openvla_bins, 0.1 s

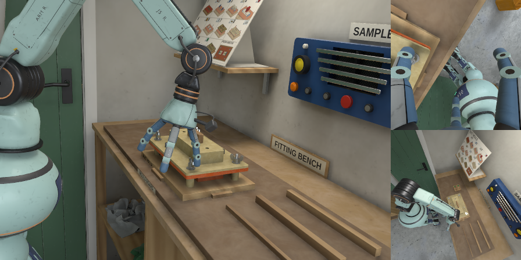R -70 70 945, -29 94 16, -83 -17 -52, 142, tips 0 -88 145, 71 41 147, -71 41 147. Base. Camera 475, 6 -96 -29

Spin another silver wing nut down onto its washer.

122 127 131 128 128 128 255 128 129 129 128 128 128 128 128 128 128 128 128
